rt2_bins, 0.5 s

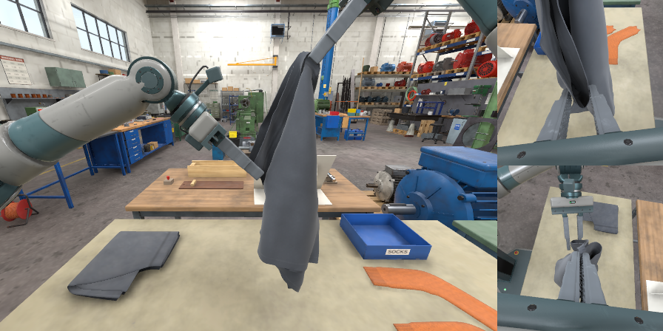R 580 -132 683, 0 61 -79, 100 -1 0, 3. L 566 -13 450, 17 -69 -71, -97 -25 0, 30. Base. Head 0 19. Camera 149 0 606, 94 0 -33, 0 -100 0

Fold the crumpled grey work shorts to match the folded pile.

0 128 128 128 128 128 128 255 128 129 128 128 128 128 204 128 128 128 128 128
